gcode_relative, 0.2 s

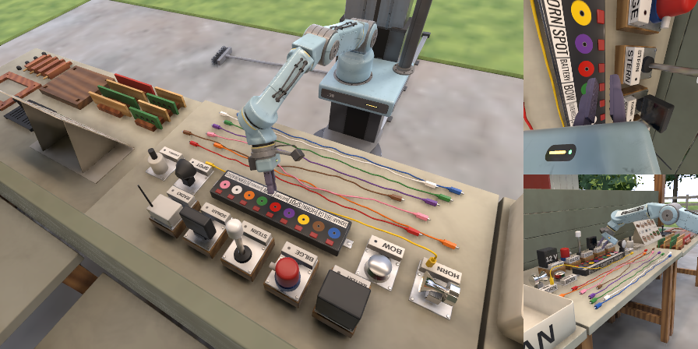R 854 46 124, 46 41 -78, 78 22 58, 18. Camera 1246 317 768, -51 -38 -77, -51 86 -9

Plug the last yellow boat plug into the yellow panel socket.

G91 G1 X-14.3 Y-52.2 Z-6.8 A-9.2 B4.3 C-2.5 S18.2
